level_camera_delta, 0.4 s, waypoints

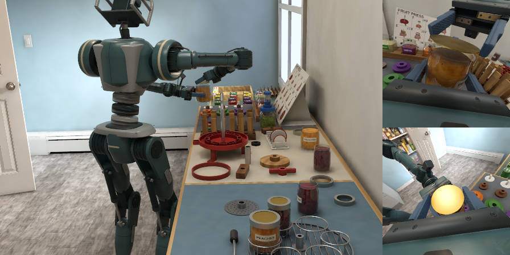R 39 459 2459, -64 44 62, 70 0 72, 77. L 47 531 2458, 97 10 -24, -24 0 -97, 81. Base. Camera 699, -1 28 96, 100 5 0

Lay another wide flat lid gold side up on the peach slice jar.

R500507499500500500495 L500499500500500500490 B500500500
